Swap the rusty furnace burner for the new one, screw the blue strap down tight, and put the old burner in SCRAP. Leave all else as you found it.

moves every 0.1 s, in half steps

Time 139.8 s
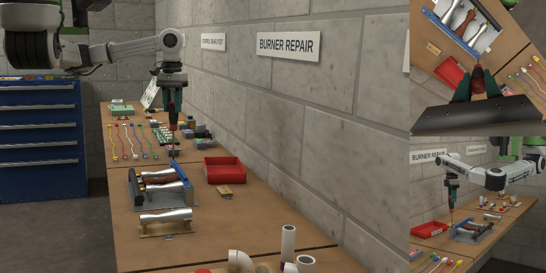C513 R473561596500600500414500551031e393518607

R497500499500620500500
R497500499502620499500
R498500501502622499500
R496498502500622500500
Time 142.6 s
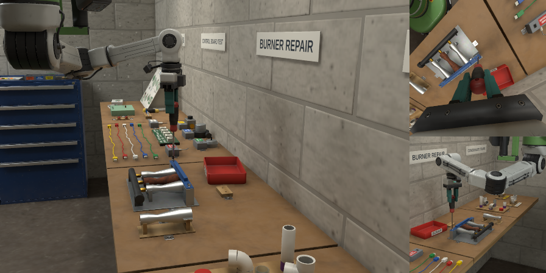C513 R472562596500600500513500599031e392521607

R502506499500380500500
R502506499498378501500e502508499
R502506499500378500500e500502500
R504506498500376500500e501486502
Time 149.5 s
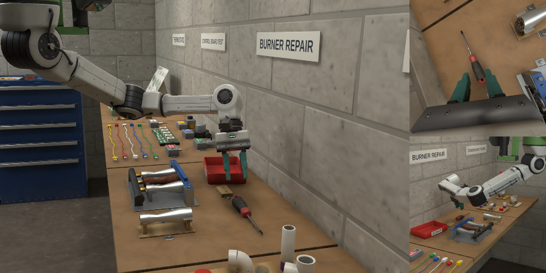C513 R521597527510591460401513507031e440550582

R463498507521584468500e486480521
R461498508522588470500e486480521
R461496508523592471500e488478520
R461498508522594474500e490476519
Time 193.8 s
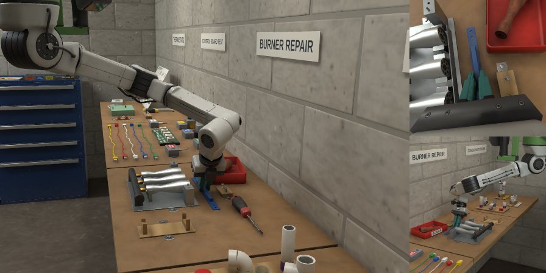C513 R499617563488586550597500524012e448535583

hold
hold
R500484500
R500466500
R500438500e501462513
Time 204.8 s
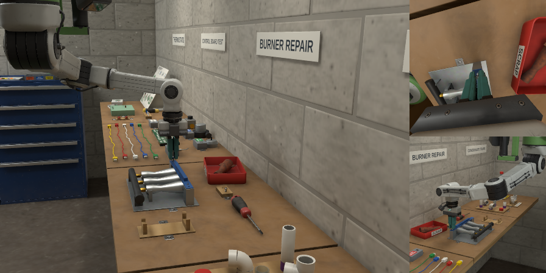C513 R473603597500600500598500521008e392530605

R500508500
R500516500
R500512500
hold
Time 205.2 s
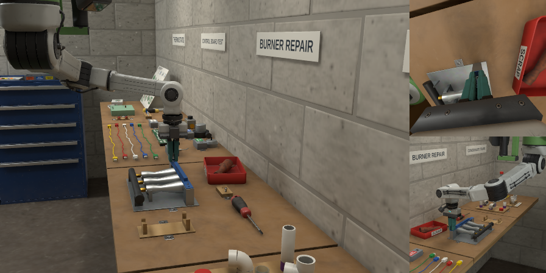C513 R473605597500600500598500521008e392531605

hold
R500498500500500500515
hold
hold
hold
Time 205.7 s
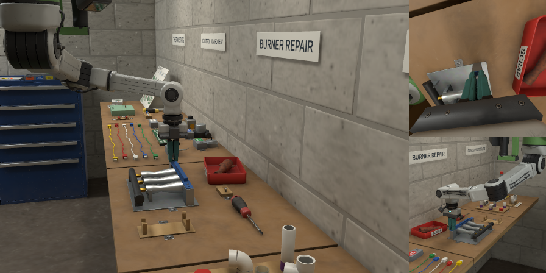C513 R473605597500600500598500521010e392531605

hold
hold
hold
hold
R501486497
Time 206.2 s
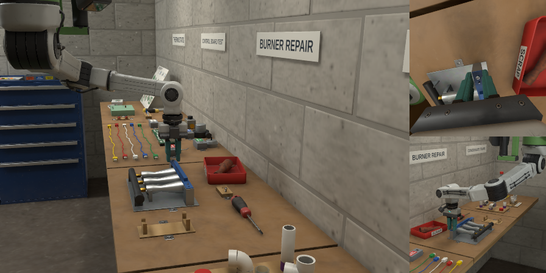C513 R473605597500600500598500521023e392531605

R507472492
R527466474e528478505
R549470452
R574478427
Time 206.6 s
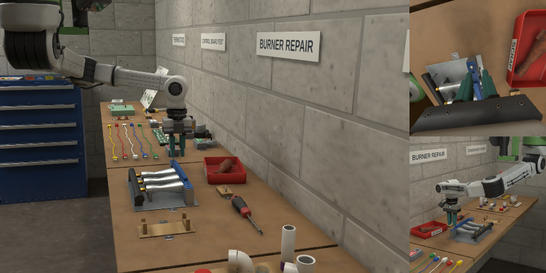C513 R479599592500600500598500521023e398527605

R591490409
R602496399e624504473
R603496398e628498464
R598494400
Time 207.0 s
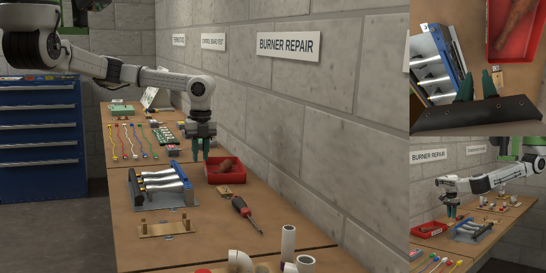C513 R497597574500600500598500521023e423528600

R591496409
R572506428
R550522450
R527546474
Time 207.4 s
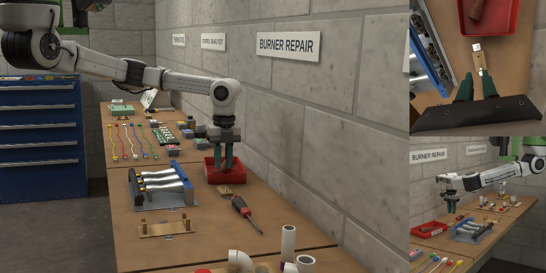C513 R514598557500600500598500521023e441530591

R510564490
R502560499e503524489
R500542500e501514493
R500520500
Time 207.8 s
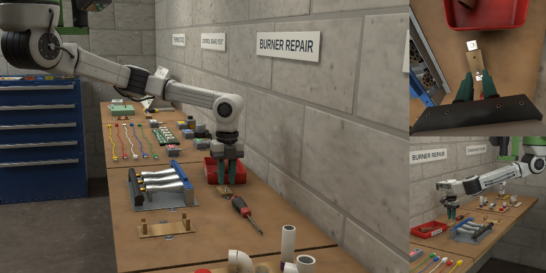C513 R517610554500600500598500521023e443535587

hold
hold
hold
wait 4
R497506499
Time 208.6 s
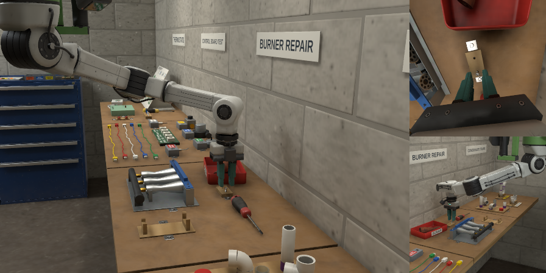C513 R516611554500600500598500521023e442536587

R497514499
R499518498
R500514500
R500508500
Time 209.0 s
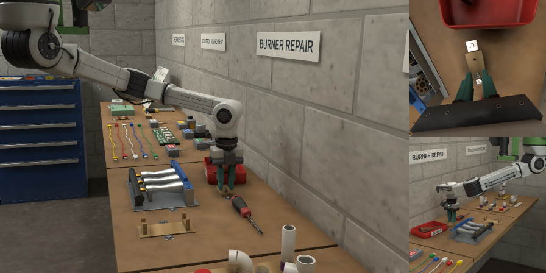C513 R516614554500600500598500521023e442538587

hold
hold
R500500500500500500477
hold
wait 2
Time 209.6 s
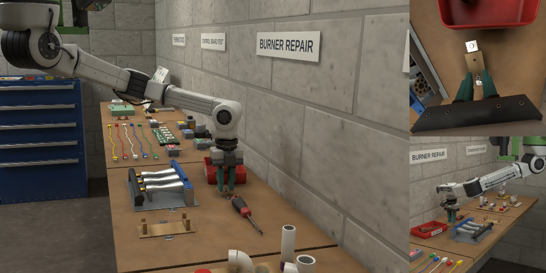C513 R516615554500600500598500521023e442538586

hold
hold
hold
hold
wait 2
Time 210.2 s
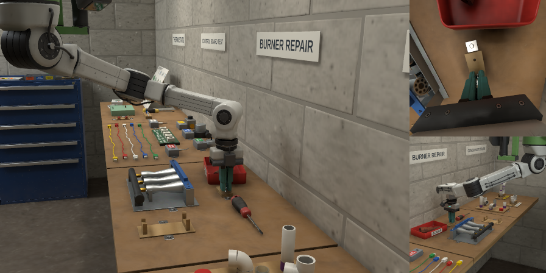C513 R516615554500600500598500521008e442538586

R500484500
R499466498
R499440498
R494424497
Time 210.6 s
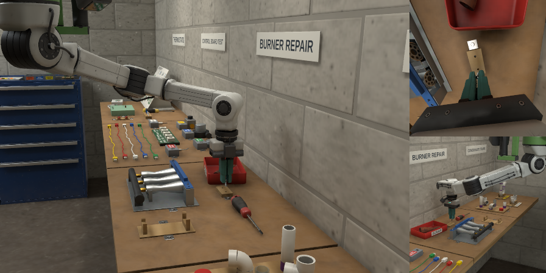C513 R516606554500600500598500521008e442535588

R475420484e491460521
R452432467e481466524
R423458447e470484524
R402482433e465502519
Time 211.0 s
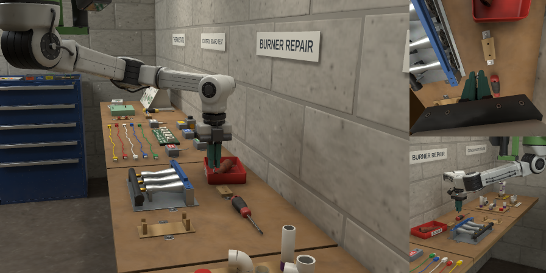C513 R504594546501600500598499521008e438529593

R402496433499502503500e469510515
R415502441
R445510462
R472516479
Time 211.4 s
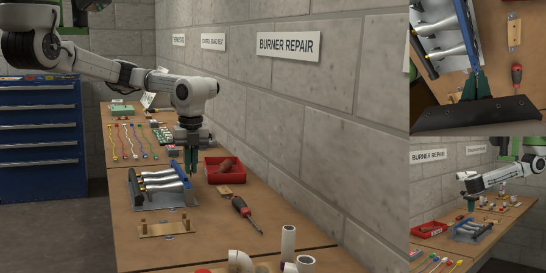C513 R489595536500600500598500520008e433531595

R491514491
R496506497
hold
hold
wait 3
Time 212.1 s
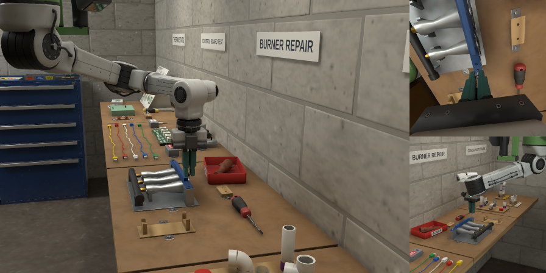C513 R488597535499600500598501521008e432532595

R500512500500498500500
R500524500
R500524500
R500518500
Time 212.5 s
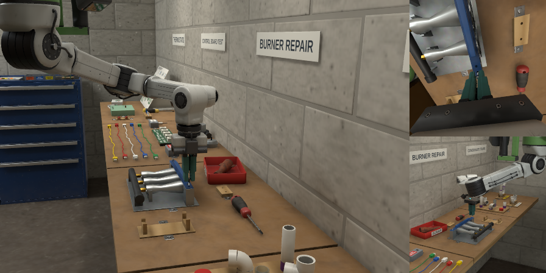C513 R488601535499600500598501521008e432535594

R500510500
hold
hold
R499502498
R499504498
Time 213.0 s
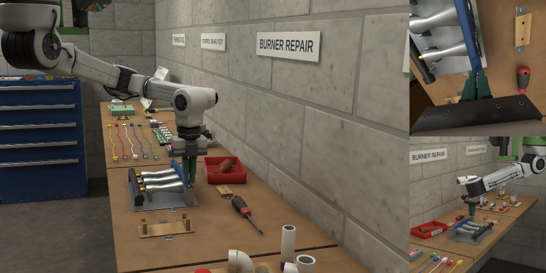C513 R488602535499600500598501521008e432535594

R500504500
hold
hold
hold
R502508499501500497500
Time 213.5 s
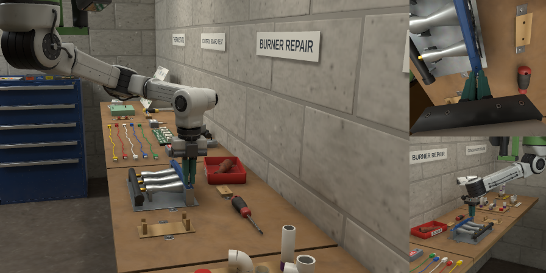C513 R488603535499600500598501521008e432536594

R502516499
R500512500
R500504500500500500500
hold
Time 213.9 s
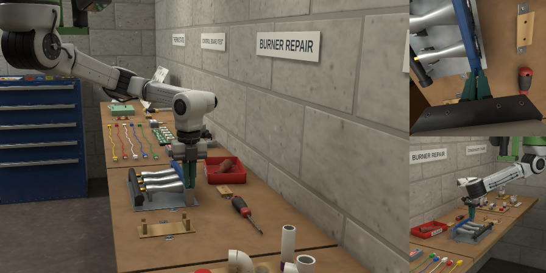C513 R488605535500600500598500521008e431537594

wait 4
R499496498
hold
hold
R499496498500500500515
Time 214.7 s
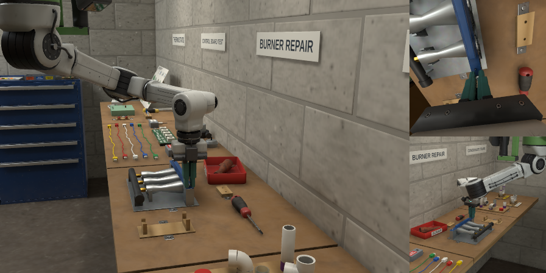C513 R488605535500600500598500521008e431537594

hold
hold
hold
hold
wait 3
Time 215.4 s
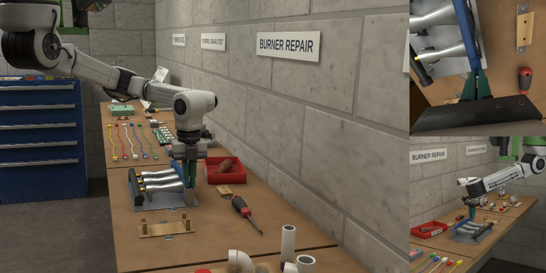C513 R488604534500600500598500521013e431537594

hold
hold
hold
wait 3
R500482500
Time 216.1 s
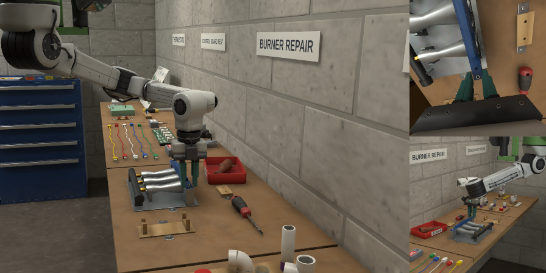C513 R488604534500600500598500521023e431537594

R501466502498496501534
R504462500497484499500
R511468499495468498500e499492503
R521482497488446500500
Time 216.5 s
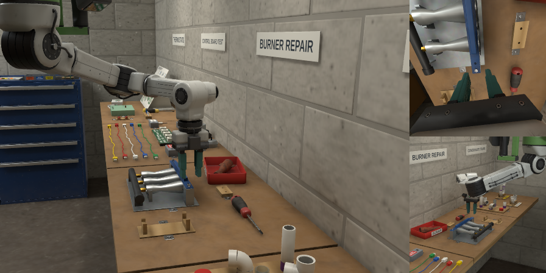C513 R489597534501600498594500533035e431535594

R530496497485428501500
R534504495484416504500
R536502494482412505500e492540486
R536504494480410509500e492538486
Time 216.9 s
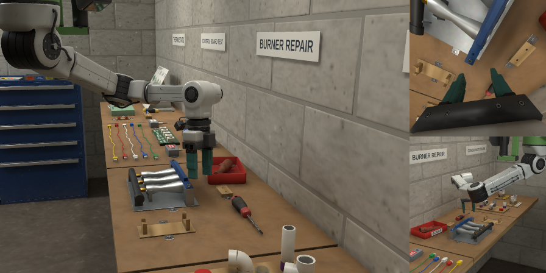C513 R497597533503599485554511584057e430542592

R537504496479408512500e493538483
R537504496480410513500e497538481
R536502494479410516500e498536480
R536502494477412520500e500534479
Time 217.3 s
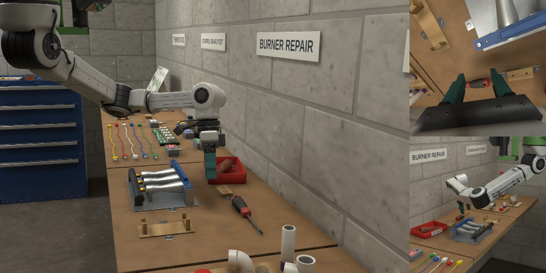C513 R504598533506597475498526597057e429550588

R537502496476412522500e502532478
R537504496477412524500e504530477
R536502494476414527500e506528478
R536502494475416530500e508524477
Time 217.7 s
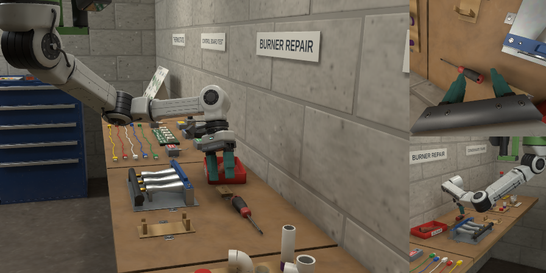C513 R513599531510592461430534563057e430556583

R535502497474416532500e511522478
R535502497475418537500e513518477
R536502494473420538500e514516476
R532500496475428537500e514512479
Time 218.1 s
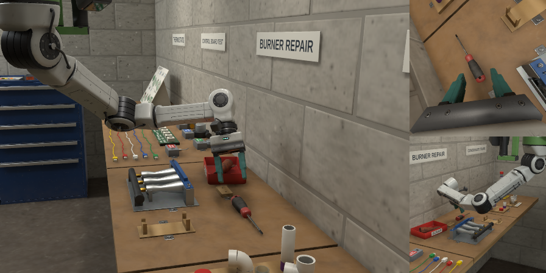C513 R520599531512586450402517506057e433560578

R528500496477438533500e512510484
R520500498484456525500
R513500499490472515500
hold
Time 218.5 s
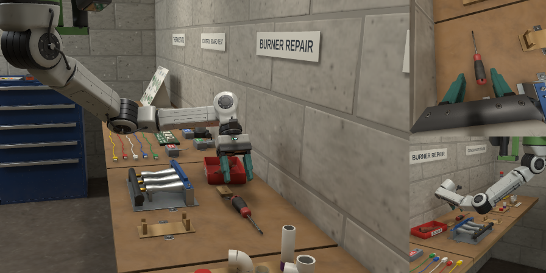C513 R524600530514582445403500476057e435562576

R502500499498496501500
hold
hold
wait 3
R499514494
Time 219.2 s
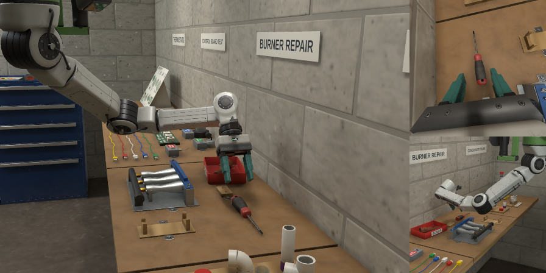C513 R524600530514582444403500475057e435562576

R499534487
R501558481
R501574481500498500500
R499566485
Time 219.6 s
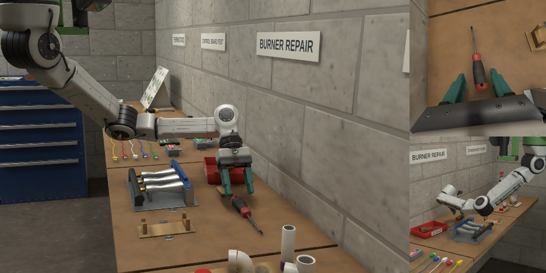C513 R524609528514582444403500476057e434567571

R499548494
R500524500
hold
hold
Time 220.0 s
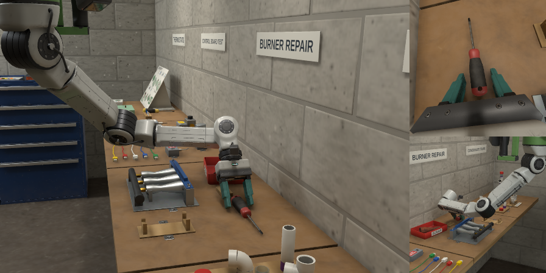C513 R524617526514582444403500475057e434569569

R500498500500500500460
R500498500500500500460
R500500500500500500460
R500500500500500500460
R500500500500500500460
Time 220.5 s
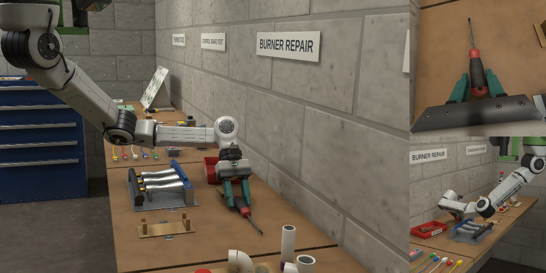C513 R524617526514582444403500475036e434569569

R500498500500500500465
hold
hold
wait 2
R499484498e501490511
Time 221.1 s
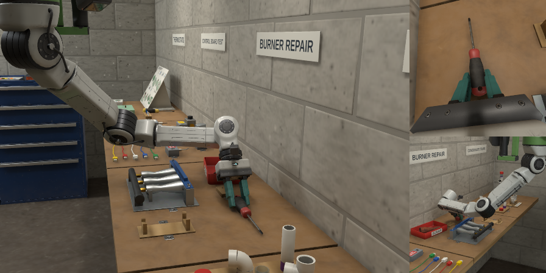C513 R524617526514582445403500475033e434569569

R500464500
R497434504
R496414509501500502500
R490412531504500503500
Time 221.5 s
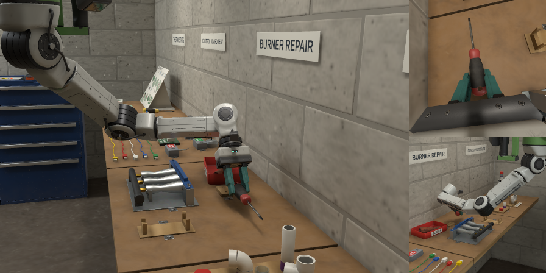C513 R524608527514582445403500475033e435565573

R479426557508500502500
R467446589513500502500e474462548
R459462612515502503500e465460553
R455470625516502505500e462460551
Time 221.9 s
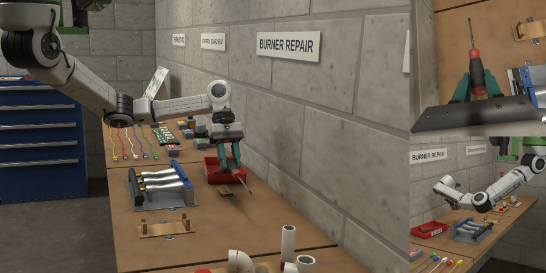C513 R519594541513586451403500475033e430557583

R454472628517500507500e461460546
R454472628519500506500e461458544
R454474628519500506500e461456542
R454472628519500506500e464454538
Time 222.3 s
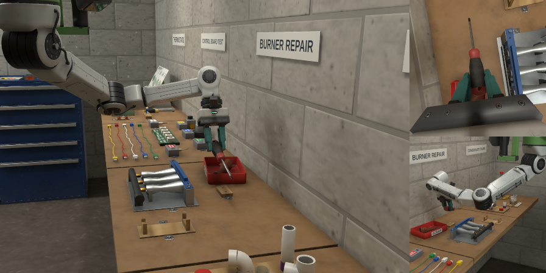C513 R508587572509593464403500475033e422548592

R455472625519500506500e466454534
R455474623518500504500e467454532
R455474623518502504500e470454528
R455472623519502506500e472452524
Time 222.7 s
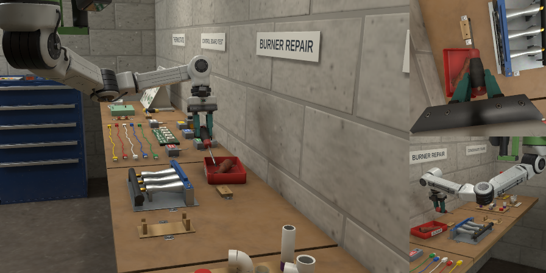C513 R498582598506597477403500476033e414539599

R454474621519500506500e476454522
R454476621519500506500e477454520
R453476617521500505500e477456517
R444478601523500505500e465464515
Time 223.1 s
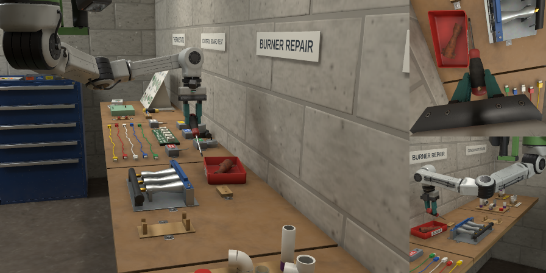C513 R488576624502600491403500476033e410529604

R432484580529500507500e446476514
R419496544534500509500e424490512
R415506508536500508500e410502506
R429512475529500507500
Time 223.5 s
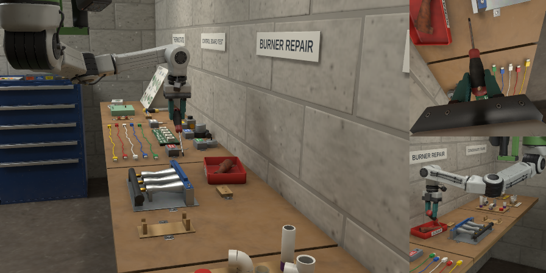C513 R472575635497599515403500476033e394526606

R452516458520500507500
R479516457512500505500
R495512462
R503502469493500499500
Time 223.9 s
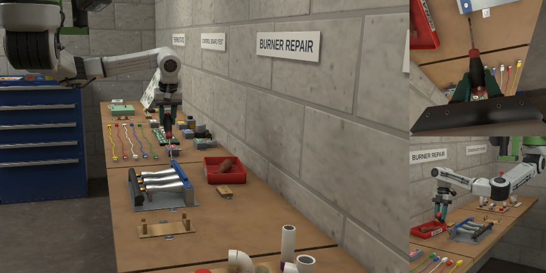C513 R466579626494597525403500476033e387529605

R506492474486500496500
R508486473479500495500e500500500
R509484466472500495500e501492502
R509484466469500494500e502486504
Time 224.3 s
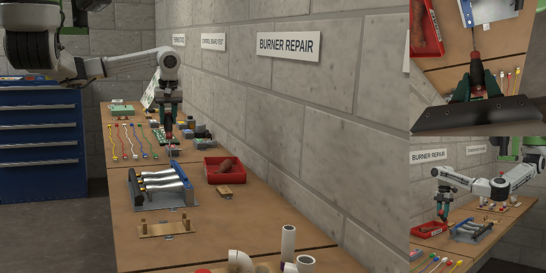C513 R467576621496599513403500476032e388529605

R509484470473500492500e498496501
R510484467470500491500e499506498
R509486466468500492500e501512497
R509488466470500491500e499506498
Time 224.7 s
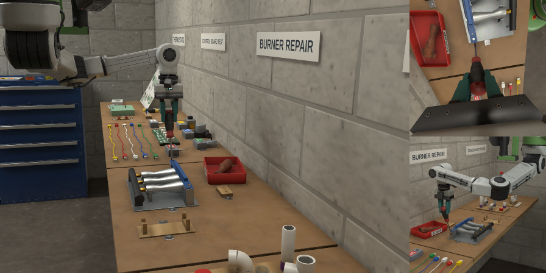C513 R469573615501600496403500476032e388528605

R508490464471502493500e500500500
R508490468474500494500e502504499
R507492476477500495500e501512497
R501490490482498496500
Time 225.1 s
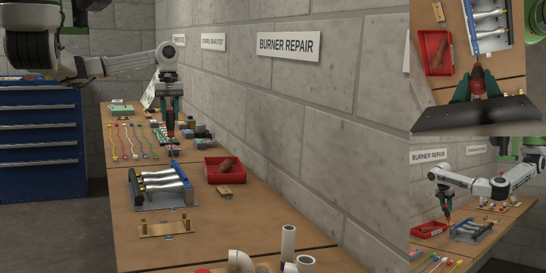C513 R470572609505598481403500476032e388529605

R498486505493494499500
R499476503503480505500
R502466492512464509500e499454510
R506456478519448514500e498434513
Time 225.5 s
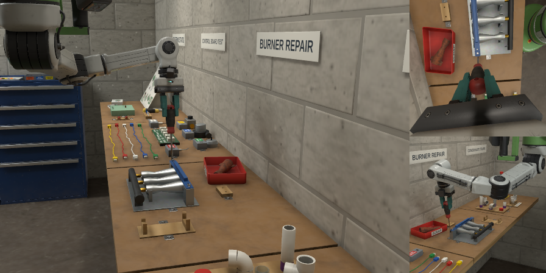C513 R470568609505598480406498466031e388525606

R504452470522438515500e512448509
R506458469522444511500e518480504
R503470473517456506500e519496501
R498486471509472504500
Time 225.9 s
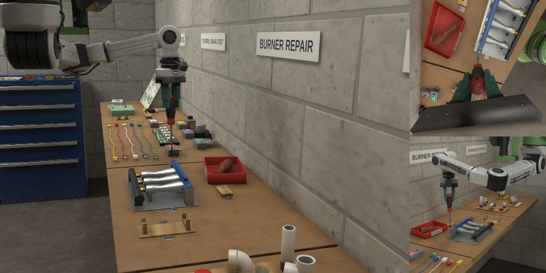C513 R471559603500600498429499429031e391518607

R495498471503488501500
R497502481
R499502494500500500500
R499500498
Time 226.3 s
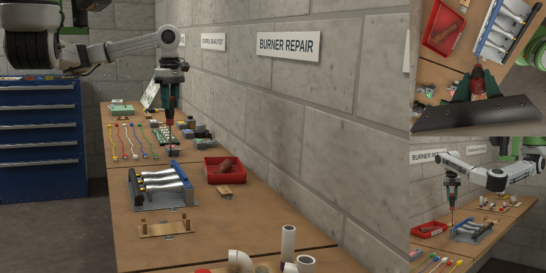C513 R471559599500600500433500426031e391519607

hold
hold
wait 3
R508508493502498499500e507492501
R514518488e512494500
